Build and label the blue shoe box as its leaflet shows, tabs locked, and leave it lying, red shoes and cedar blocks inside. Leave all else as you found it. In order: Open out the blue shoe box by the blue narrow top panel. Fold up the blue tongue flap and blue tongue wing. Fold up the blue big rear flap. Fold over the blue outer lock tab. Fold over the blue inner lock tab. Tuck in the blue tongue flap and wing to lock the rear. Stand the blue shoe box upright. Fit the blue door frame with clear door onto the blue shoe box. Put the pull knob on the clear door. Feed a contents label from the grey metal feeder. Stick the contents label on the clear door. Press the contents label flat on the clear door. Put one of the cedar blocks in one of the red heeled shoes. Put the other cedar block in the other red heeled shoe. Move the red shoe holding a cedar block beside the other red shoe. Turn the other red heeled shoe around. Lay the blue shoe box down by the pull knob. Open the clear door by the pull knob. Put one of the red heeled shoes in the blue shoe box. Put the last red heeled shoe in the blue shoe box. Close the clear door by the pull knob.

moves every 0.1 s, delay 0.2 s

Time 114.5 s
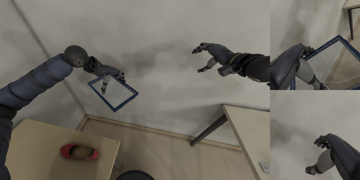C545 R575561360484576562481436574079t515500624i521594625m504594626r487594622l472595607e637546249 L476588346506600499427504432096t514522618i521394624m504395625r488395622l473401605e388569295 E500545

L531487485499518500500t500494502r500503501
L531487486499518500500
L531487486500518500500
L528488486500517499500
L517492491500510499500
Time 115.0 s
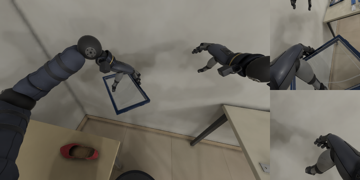C545 R575561360484576562481436574079t515500624i521594625m504594626r487594622l472595607e637546249 L493581338505600497408503461096t515521618i521394624m504395625r488395622l473401605e400567304 E500545

L505497497
hold
hold
hold
hold
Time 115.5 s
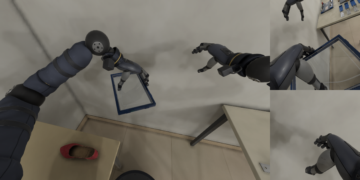C545 R575561360484576562481436574079t515500624i521594625m504594626r487594622l472595607e637546249 L499578335505600496404504472096t515521618i521394624m504395625r488395622l473401605e406566308 E500545

B496500495
B485500482
B469501464
R502497493 L502497494500501501500 B456502449
R504496489 L504496490 B449503441
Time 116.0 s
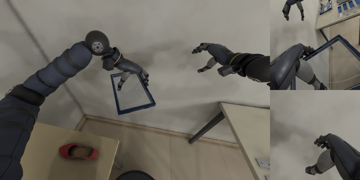C546 R575561360484577562481436574079t515500624i521594625m504594626r487594622l472595607e638546250 L499578334506600495404504472096t515521618i521394624m504395625r488395622l473401605e405566306 E500545

R503496490 B448503441
B453502448
B464501461
R495502508 B480501477
R497503507 L497502506 B493500494
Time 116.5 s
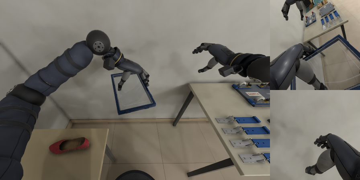C545 R575560360483576563481435573079t515500624i521594625m504594626r487594622l472595607e636547254 L499577335504600496404503473096t515521618i521393624m504395625r488395622l473401605e404566311 E500545

R499503506 B497500509
L499501503 B493500520
B487500529
R497496495 L497498495501499499500 B482500537
R497497496 B478499545
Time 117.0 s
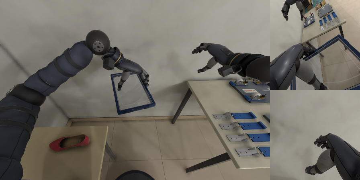C545 R575561360483577562481436574079t515500624i521594625m504594626r487594622l472595607e637546246 L499578334505600495404503473096t515521618i521394624m504395625r488395622l473401605e407566309 E500545

L499499499 B475499554
B472499560
B469498566
B466498572
R498498497 B464498575
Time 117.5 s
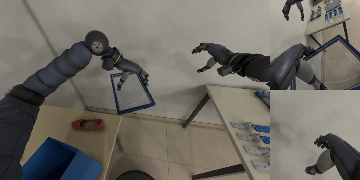C545 R575561360484577562481436574079t515500624i521594625m504594626r487594622l472595607e638546247 L499578334505600496404504472096t515521618i521394624m504395625r488395622l473401605e408566311 E500545

L499499498 B463498577
B462497580
B462497581
B463497579
B464497575
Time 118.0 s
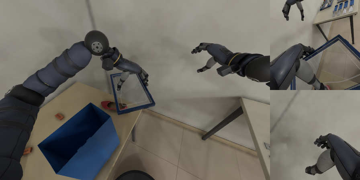C545 R574561360484576562481436574079t515500624i521594625m504594626r487594622l472595607e638546247 L499578335506600496404504472096t515521618i521394624m504395625r488395622l473401605e409566313 E500545

R501500500 B465497572
L501500499500500501500 B467498567
B470498561
R502500500 B474498556
L501499501 B477498549
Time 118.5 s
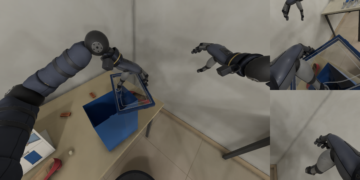C545 R575561360484576562481436574079t515500624i521594625m504594626r487594622l472595607e638546248 L499578334505600496404504472096t515521618i521394624m504395625r488395622l473401605e408566312 E500545

B481499539
R501500500 L501500501 B485499529
B489499522
R502501500 L502500501 B494499513
L502500501
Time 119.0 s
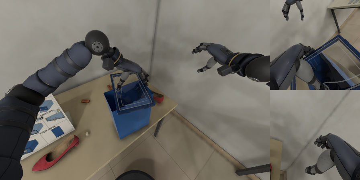C545 R575560360484576562481435574079t515500624i521594625m504594626r487594622l472595607e638546249 L499578335505600496404504472096t515521618i521394624m504395625r488395622l473401605e407566310 E500545

R501501501
hold
hold
hold
hold
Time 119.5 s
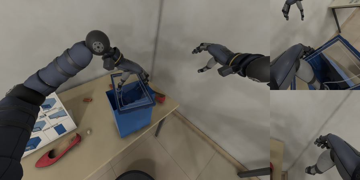C545 R575561360484576562481436574079t515500624i521594625m504594626r487594622l472595607e637546248 L499578335505600496404503472096t515521618i521394624m504395625r488395622l473401605e406566308 E500545

hold
hold
B500500500
hold
hold
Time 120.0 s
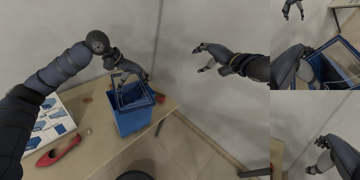C545 R575561360484576562481436574079t515500624i521594625m504594626r487594622l472595607e637546248 L499578335505600496404503472096t515521618i521394624m504395625r488395622l473401605e406566308 E500545

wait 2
L499501500500508500500
L499502500500515500500
L499503501500517500500
L499503501500518500500
L499503501499518500500
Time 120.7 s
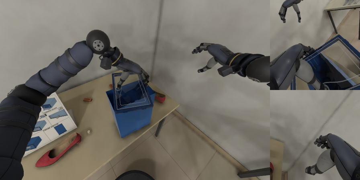C545 R575561360484576562481435574079t515500624i521594625m504594626r487594622l472595607e637546249 L499578335504600495402504483096t515521618i521394624m504395625r488395622l473401605e407567309 E500545

L499503500499518500500
L499503500500518500500
L498502500500517500500
L499502500500517500500
L499503501500517500500
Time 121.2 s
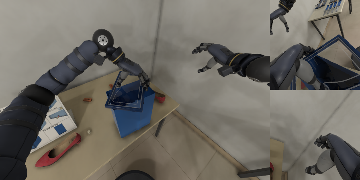C545 R575561360484576562481436574079t515500624i521594625m504594626r487594622l472595607e637546249 L498580335503600494402504518096t515521618i521394624m504395625r488395622l473401605e413569311 E500545

L499503501500518500500
L499503500500518501500
L499503500500517501500
L499503500500517500500
L498503500499518500500e513495504
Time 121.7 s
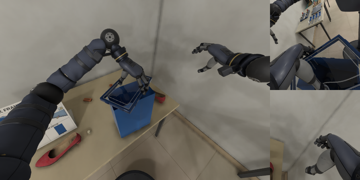C545 R575561360484576562481436574079t515500624i521594625m504594626r487594622l472595607e637546249 L498582335500600493413504549096t515521618i521394624m504395625r488395622l473401605e420569313 E500545

L498502500499518500500e511490504
L499502500500517500500e509486504
L499503501500517500500e509484504
L499503500500518501500e511483504
L499502500500516501500e510485503
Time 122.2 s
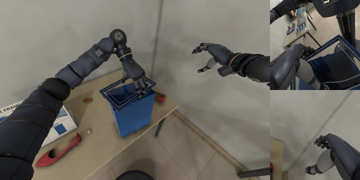C545 R575561360484576562481436574079t515500624i521594625m504594626r487594622l472595607e637546249 L497584335498600492434505575096t515521618i521394624m504395625r488395622l473401605e427565316 E500545

L499501500500510500500
hold
hold
hold
hold
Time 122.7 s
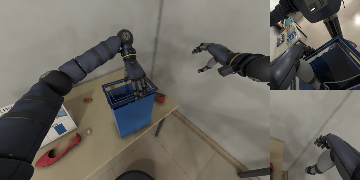C545 R575561360484576562481436574079t515500624i521594625m504594626r487594622l472595607e637546249 L496585336496600493453505588096t515521618i521394624m504395625r488395622l473401605e431559317 E500545

Le497492500
Le494482500
L500499500e494475499
Le494473498
Le495472497
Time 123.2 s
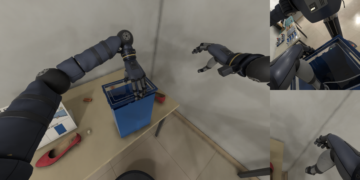C545 R575561360484576562481436574079t515500624i521594625m504594626r487594622l472595607e637546249 L496585336496600493453504588096t515521618i521394624m504395625r488395622l473401605e430555317 E500545

L500500500e497472496
Le500472496
Le501473495
Le504473495
Le506473494
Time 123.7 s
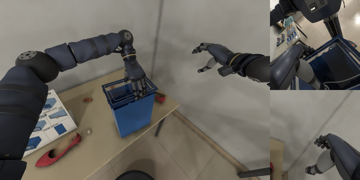C545 R575561360484576562481436574079t515500624i521594625m504594626r487594622l472595607e637546249 L496585336496600493453504588096t515521618i521393624m504395625r488395622l473401605e428540316 E500545

Le508474494
Le509477494
hold
hold
hold
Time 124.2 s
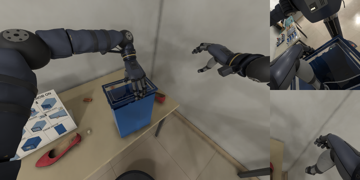C545 R575561360484576562481436574079t515500624i521594625m504594626r487594622l472595607e637546249 L496585336496600493453504588096t515521618i521394624m504395625r488395622l473401605e432526313 E500545

hold
L500504502501500500500
L501507503502500499500
L501508502503500500500
L500506500503500501500e497504501
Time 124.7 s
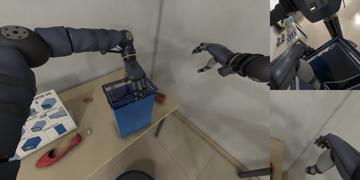C545 R575561360484576562481436574079t515500624i521594625m504594626r487594622l472595607e637546249 L496586336496600493453504588096t515521618i521394624m504395625r488395622l473401605e432526313 E500545

L500504499502500501500e497507502
L500503499e497508502
L500504500e498507502
L500504500e497508502
L500505500t498494502i501506502m500504501e497509502
